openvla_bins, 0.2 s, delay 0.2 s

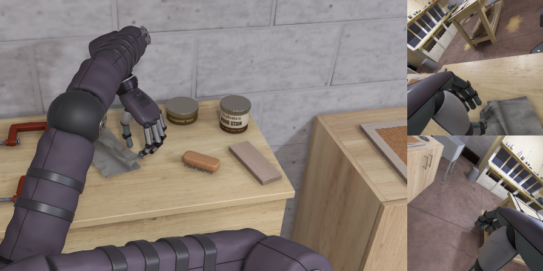R 190 330 692, -5 81 58, 100 4 2, 114, tips 15 -24 137, 21 109 141, 4 109 141, -13 110 136, -28 111 118. L -168 28 1286, -12 78 62, -83 -42 37, 27, tips 15 -21 140, 21 -63 140, 4 -63 141, -13 -63 136, -27 -66 121. Camera 1725, 4 -81 -58

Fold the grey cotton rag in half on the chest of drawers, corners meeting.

128 128 128 128 128 128 255 128 128 128 128 128 128 128 128 128 128 128 128 128 128 128 128 135 133 128 128 128 61 128 128 128 128 128 128 128 128 128 128 128 128 128 128 128
